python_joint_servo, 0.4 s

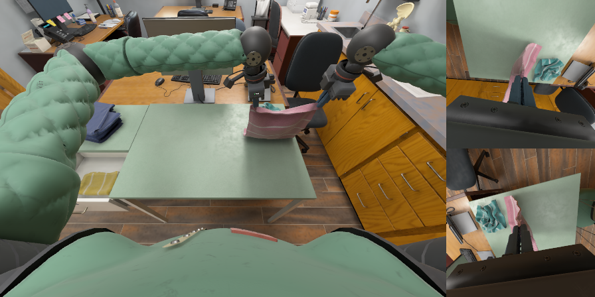R joints 84 75 -77 131 84 -90 -35, 603 -375 1151, 18 0 -98, -98 1 -18, 4. L joints 88 23 -83 120 78 -85 6, 605 -130 1152, 18 -22 -96, 98 1 19, 3. Torso joints 767. Base. Head 0 54. Camera 136 -5 1516, 58 0 -82, 0 -100 0
right.servo_j([1.463, 1.317, -1.349, 2.282, 1.467, -1.572, -0.607])
right.gripper.move(0.004)
left.servo_j([1.528, 0.395, -1.446, 2.098, 1.369, -1.487, 0.113])
left.gripper.move(0.003)
torso.move(0.767)
base.move(0.000, 0.000, 0.000)
head.move(-0.002, 0.948)

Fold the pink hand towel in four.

right.servo_j([1.529, 1.282, -1.276, 2.313, 1.500, -1.630, -0.542])
right.gripper.move(0.000)
left.servo_j([1.601, 0.452, -1.388, 2.153, 1.408, -1.537, 0.089])
left.gripper.move(0.000)
